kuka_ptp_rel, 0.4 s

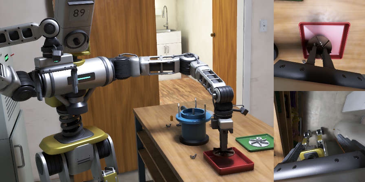R joints 144 48 -104 119 -47 97 -111, 296 -171 1224, 0 0 -100, 0 -100 0, 110. L joints 91 60 -106 80 -87 75 75, 485 393 931, 0 0 -100, 82 -58 0, 20. Torso joints 461. Base. Camera 1349 -557 1497, -81 53 -25, 56 83 -6

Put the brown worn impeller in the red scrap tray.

L: PTP_REL {A1 -0.37, A2 -0.25, A3 0.01, A4 -0.69, A5 0.06, A6 -0.29, A7 -0.42}
L: GRIP(0.0)
